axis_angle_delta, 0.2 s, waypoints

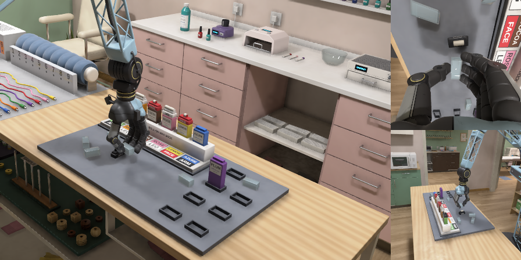R 636 201 921, 3 1 -100, 95 32 3, 19, tips 0 -22 175, 30 19 178, 0 20 178, -30 20 178. Camera 172 -1129 1692, 43 79 -44, 89 -44 8

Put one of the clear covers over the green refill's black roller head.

position: 0.6 2.0 3.8; rotation: 0.05 0.02 1.00 0.3; gripper: 0.5; thumb: 0.0 1.0 -0.4; index: 0.0 -0.5 -0.1; middle: 0.0 -0.6 -0.2; ring: 0.0 -0.5 -0.1
